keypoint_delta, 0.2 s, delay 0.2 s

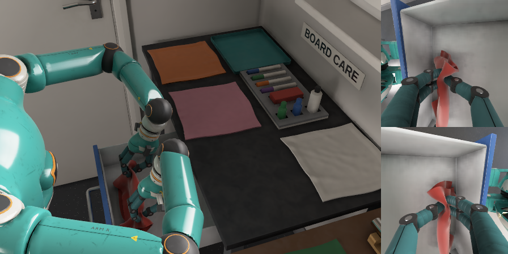R -142 868 587, -41 90 -13, -86 -43 -28, 1, tips 0 -8 143, 12 9 145, -12 10 145. L -187 868 744, -41 90 -13, 86 43 27, 0, tips 0 7 142, 12 -9 145, -12 -9 145. Base. Camera 1622, -1 68 73, 100 1 0

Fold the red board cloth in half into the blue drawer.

R514512504495498498503502501t500517491i500487493m500485493 L514512504500500500500501500t500485492i500515493m500515493 B500500500
